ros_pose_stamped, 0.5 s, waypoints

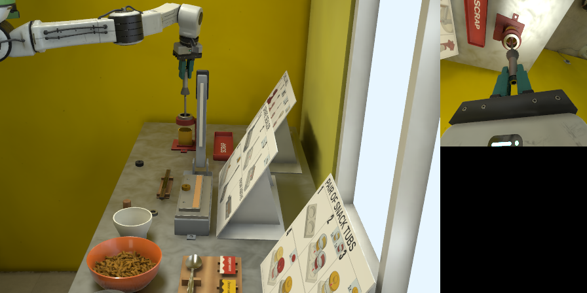R 998 23 285, 3 20 -98, -99 16 1, 18. Base. Camera -92 -1597 790, 57 73 -38, 79 -61 2
pose: {position: {x: 0.9976, y: 0.0232, z: 0.2847}, orientation: {x: -0.645, y: 0.757, z: 0.069, w: 0.076}}
gripper: {position: 0.0179}
base: {forward: 0.0000, left: 0.0000, turn_left: 0.000}

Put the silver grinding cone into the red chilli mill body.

pose: {position: {x: 0.9972, y: 0.0234, z: 0.2763}, orientation: {x: -0.646, y: 0.757, z: 0.069, w: 0.076}}
gripper: {position: 0.0082}
